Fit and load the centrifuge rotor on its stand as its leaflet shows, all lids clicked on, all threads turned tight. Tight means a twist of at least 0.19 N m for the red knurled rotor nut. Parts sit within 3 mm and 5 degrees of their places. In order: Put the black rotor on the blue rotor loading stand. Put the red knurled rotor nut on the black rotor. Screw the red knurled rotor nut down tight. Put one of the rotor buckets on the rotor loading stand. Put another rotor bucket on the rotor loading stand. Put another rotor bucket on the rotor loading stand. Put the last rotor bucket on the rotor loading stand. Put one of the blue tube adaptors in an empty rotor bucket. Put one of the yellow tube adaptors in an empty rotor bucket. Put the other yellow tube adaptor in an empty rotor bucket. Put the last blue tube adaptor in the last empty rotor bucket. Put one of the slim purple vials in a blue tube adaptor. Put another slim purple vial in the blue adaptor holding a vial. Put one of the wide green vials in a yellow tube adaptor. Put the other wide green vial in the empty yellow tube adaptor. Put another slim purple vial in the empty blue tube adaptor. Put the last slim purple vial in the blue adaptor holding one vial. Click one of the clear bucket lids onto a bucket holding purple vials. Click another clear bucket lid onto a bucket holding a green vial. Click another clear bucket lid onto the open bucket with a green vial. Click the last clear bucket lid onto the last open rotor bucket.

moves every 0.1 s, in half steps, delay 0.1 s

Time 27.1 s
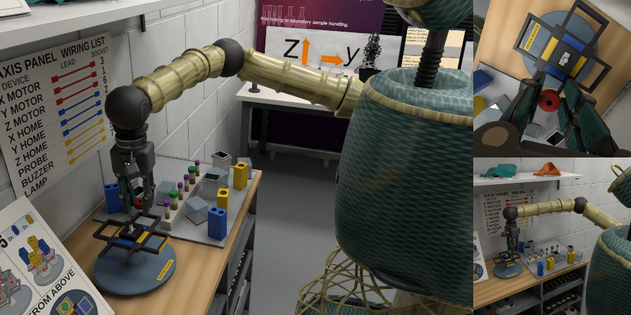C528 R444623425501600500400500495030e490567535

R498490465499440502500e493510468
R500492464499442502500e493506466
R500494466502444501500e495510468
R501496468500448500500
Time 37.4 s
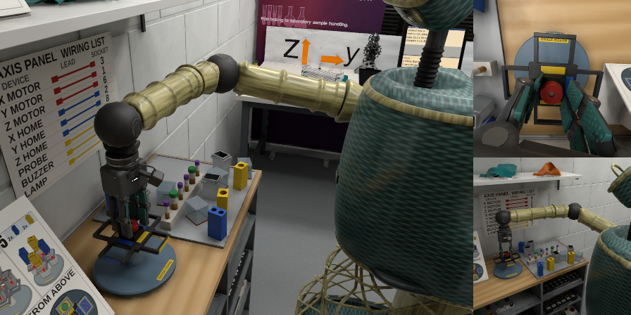C528 R442628415500600499466499406038e487576527

R500500500500398500500
R500500500500398500500e498512499
R500498500500398500500e498514499
R500502500500398500500e498514499
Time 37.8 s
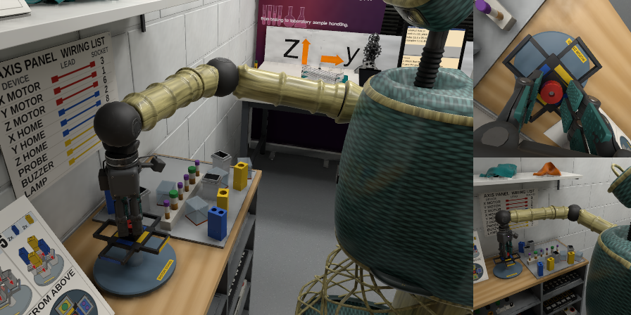C528 R442628415501600499541499409038e486579527

R500500500499422502500
R503500499499462502500
R502500501500490500486e499504502
R500500500e498506495
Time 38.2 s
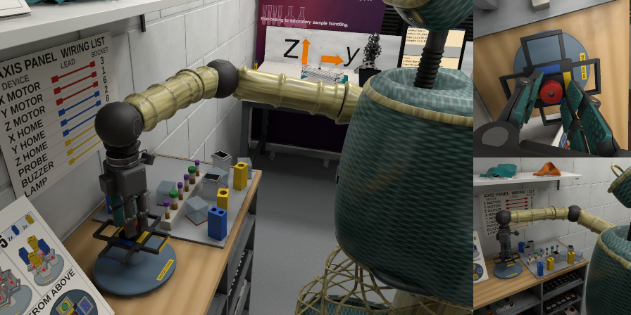C528 R442628415500600499571499429038e486580528

hold
hold
hold
hold
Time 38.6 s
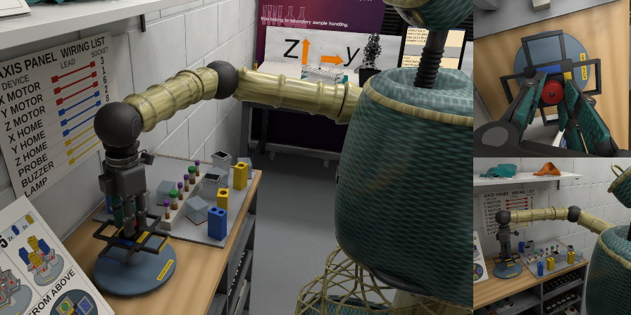C528 R442628415500600499571500429029e486580527

hold
R503500499500500500495
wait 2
R503500499500544500500e500498500
R503500499500586500500
R503500499500602500500e502488501
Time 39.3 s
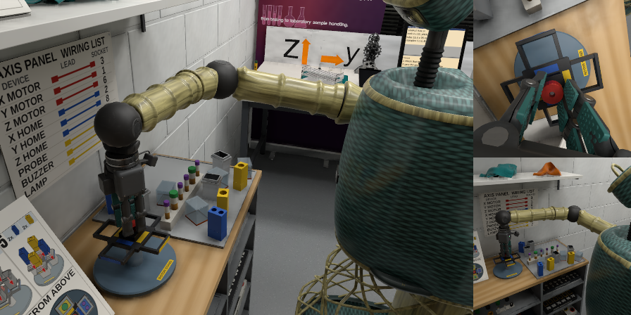C528 R442628415500600499545499411028e486579527

R503500499500602500500e502492501
R501500498500602500500e503488499
R501500498500604500500e503486499
R501500498500604500500e503486499
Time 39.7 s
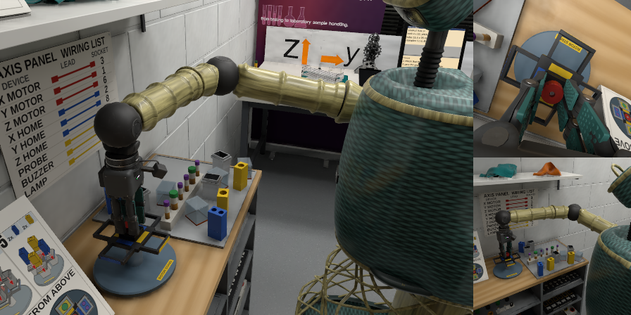C528 R442628415500600500470500404028e487576527

R501500498500602500500e503486499
R501500498499602502500e503484499
R501500498499602502500e504484501
R501500498498602499500
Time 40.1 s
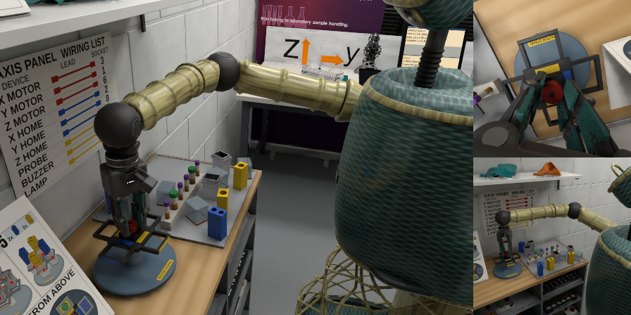C528 R442628415500600500412500452028e487573527

R501500498498602499500e503484499
R501500498499602502500e503484499
R501500498500602500500e503482497
R501500498500602500500e505480498
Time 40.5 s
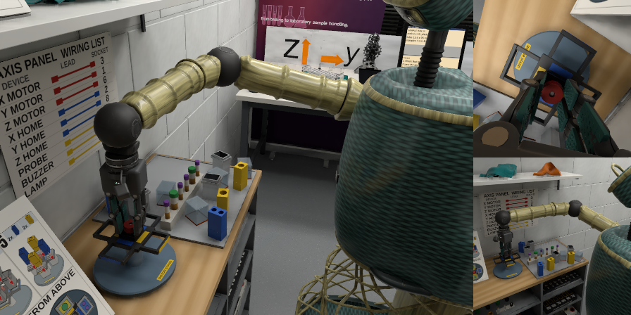C528 R442628415500600500404500527028e488569526

R501500498500602500500e505478498
R500500500500602500500e505478498
R500500500500602500500e507474498
R500500500500602500500e506478496
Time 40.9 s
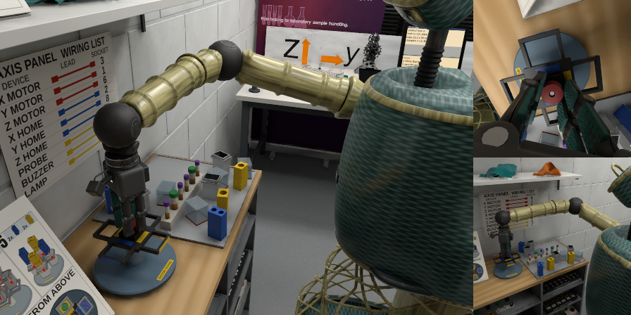C528 R442628415500600500442500581028e489565526

R500500500500602500500e506476496
R500500500500602500500e508474496
R500500500500602500500e508472495
R500500500500602500500e508472495
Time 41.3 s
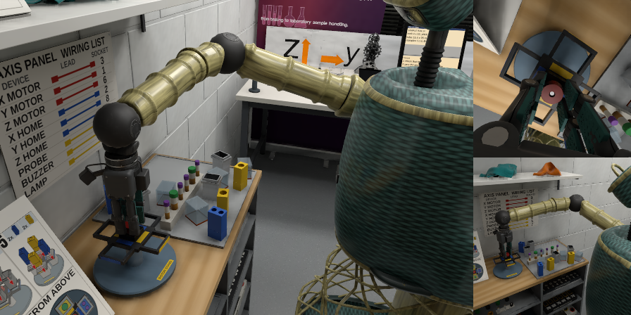C528 R442628415501600500515500599028e490560525

R500500500500602500500e509470493
R500500500500604500500e511468493
R500500500500604500500e512466490
R500500500500602500500e512466490
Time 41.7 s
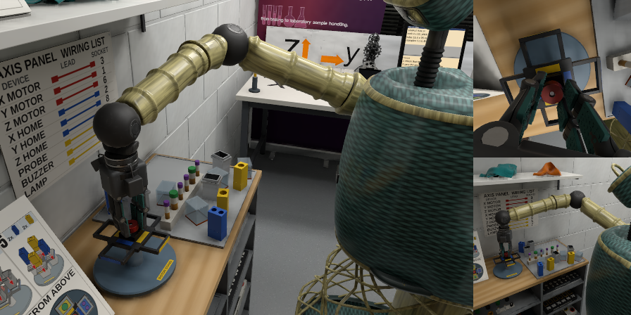C528 R442628415501600499580500560028e493553523

R502500501500594500500e512468490
R502500501502558501500
R500500500502522501500
R500500500500504500500
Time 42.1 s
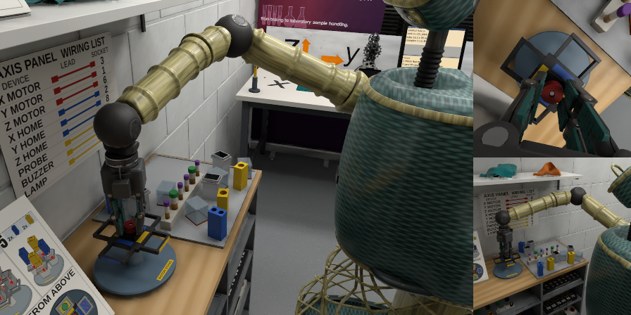C528 R442629415500600499600500510028e495547521

hold
R500500500500498500510
hold
hold
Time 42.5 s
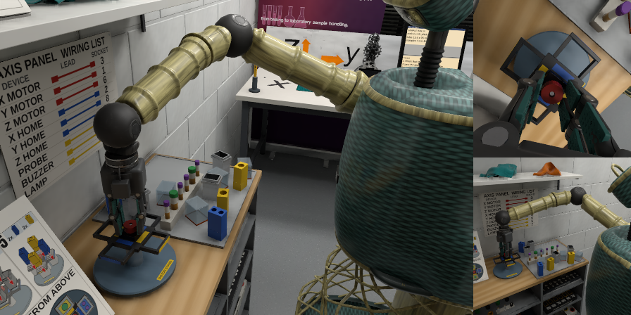C528 R442629415501600499600500509039e495547521

hold
R502498501500494500500
R500498500500458500500e493518508
R500500500500418500500e488532515
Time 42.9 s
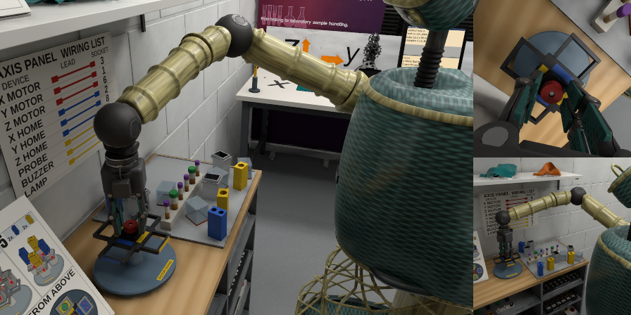C528 R442628415500600499597500523039e494548522

R499502502500402500500e486536514
R500500500500398500500e488534510
R501500498500398500500e488534509
R501500498500398500500e491530507
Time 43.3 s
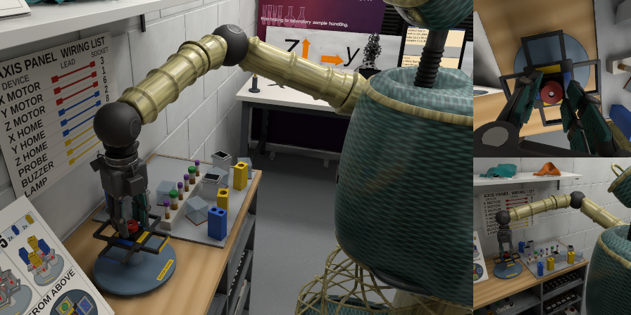C528 R442628415501600499555500583039e492556524

R500502500502398501500e492530505
R500500500502398501500e493526506
R501500498500398500500e492528505
R501500498500398500500e492526504
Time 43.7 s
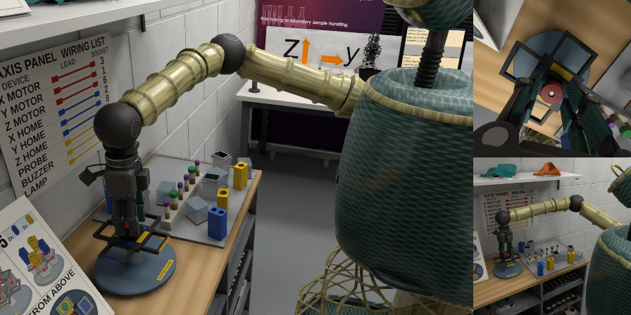C528 R442628415500600500481500598039e490562526

R501502498500398500500e493526502
R501500498500398500500e495524502
R500500500500398500500e495522502
R500500500500398500500e495522502
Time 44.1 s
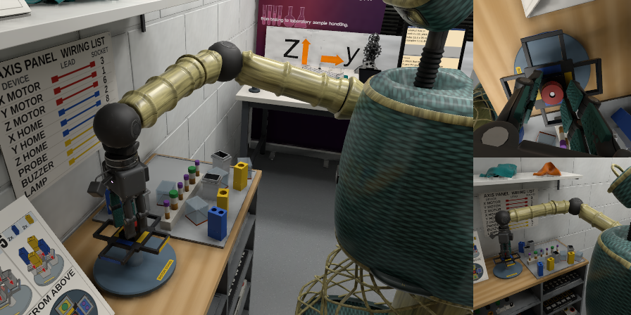C528 R442628415500600499424501565039e489566526

R500500500502398501500e495522502
R501500498502398501500
R503500499500398500500e497518503
R502500501500398500500e496524505
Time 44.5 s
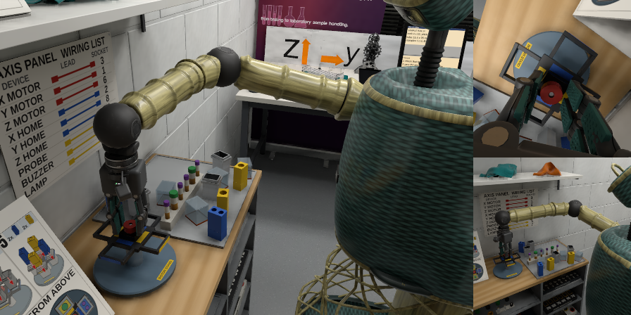C528 R442628415500600500401500484039e488571527

R499500502500398500500e497520503
R501500498500398500500e497516501
R503500499500398500500e497516501
R500500500500398500500e497516501
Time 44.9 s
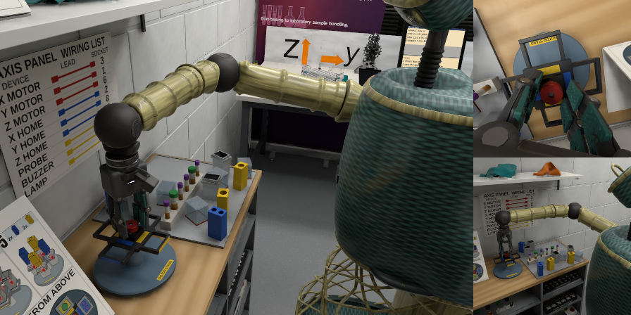C528 R442628415500600499433500426039e487575527

R499500502500400500500e497514501
R500500500500398500500e497516501
R503500499500398500500e498512499
R500500500500398500500e498512499
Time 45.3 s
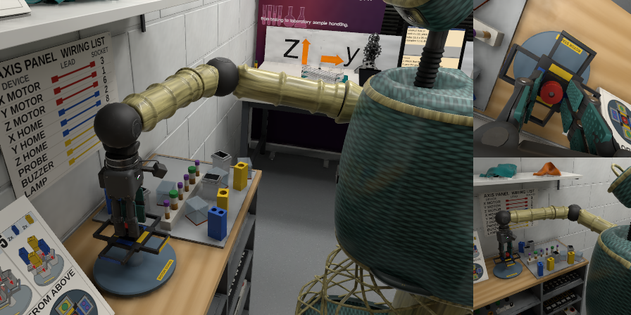C528 R442628415500600499504499400039e487578527

R500498500500398500500e498512499
R500500500500406500500e498512499
R502502501500442500500
R500500500500478500486
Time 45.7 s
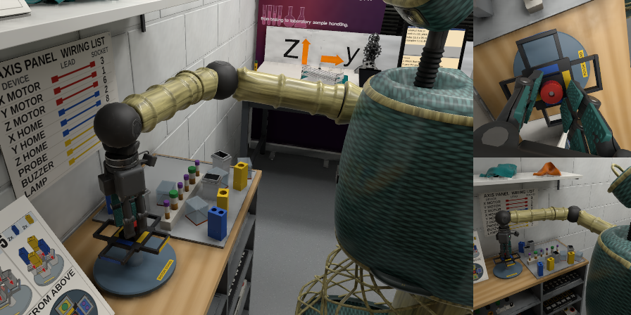C528 R442628415500600499568499426039e486580527

R500498500
hold
hold
hold
R503500499500502500494
